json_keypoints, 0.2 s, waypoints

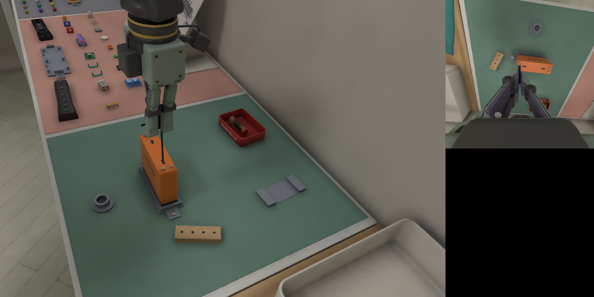R 637 -43 210, -1 0 -100, -11 99 0, 2. Base. Camera 499 -463 551, 40 63 -66, 88 -47 9
{"arm": {"points": [637.5, -42.9, 330.0, 637.7, -53.6, 210.0, 635.3, -31.9, 210.0]}, "base": [0.0, 0.0, 0.000]}

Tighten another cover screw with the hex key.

{"arm": {"points": [637.8, -48.2, 330.1, 642.3, -57.0, 210.1, 631.3, -40.3, 210.1]}, "base": [-0.2, 0.0, 0.000]}
